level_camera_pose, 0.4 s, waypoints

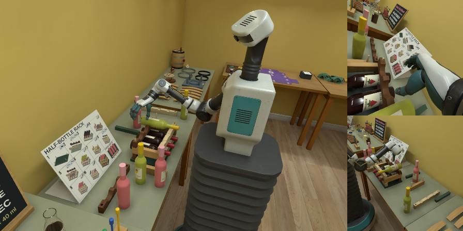R -146 682 1179, -17 94 -29, -75 -31 -58, 77, tips 15 1 125, 21 93 126, 4 93 125, -13 93 122, -28 94 107. Base. Camera 902, 4 48 87, 100 -7 0
R463671545483594471425469442077t500500500i500500500m500500500r500500500l500500500 B500500500

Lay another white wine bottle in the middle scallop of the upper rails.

R462671544484594470424468443077t500501500
